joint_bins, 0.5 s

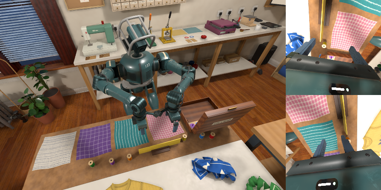R joints 114 12 -113 58 -61 89 -49, 572 -90 185, 0 0 -100, 100 0 0, 49. L joints 104 13 -90 57 100 -100 -46, 571 88 184, 0 0 -100, -100 0 0, 110. Torso joints 242. Base. Camera 997 -136 864, -71 12 -69, 22 97 -6

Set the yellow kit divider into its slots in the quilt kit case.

128 128 128 128 128 128 128 115 128 128 128 128 128 128 128 255 128 142 127 129
